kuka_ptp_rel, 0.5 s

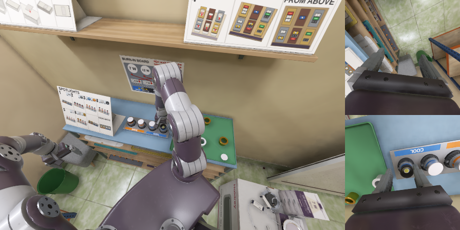R joints 21 22 37 103 1 17 30, 369 -306 96, 0 1 -100, 80 60 1, 55. L joints 5 46 14 78 0 42 -5, 536 229 129, 0 0 -100, 0 100 0, 94. Torso joints 748. Base. Head -42 53. Camera -1 -50 816, 45 -41 -80, -67 -74 0

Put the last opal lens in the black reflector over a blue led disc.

R: PTP_REL {A1 24.64, A2 -8.39, A3 5.10, A4 14.76, A5 -0.87, A6 -11.43, A7 -23.79}
L: PTP_REL {A1 -0.01, A2 0.15, A3 -0.06, A4 -0.17, A5 0.00, A6 0.10, A7 0.01}
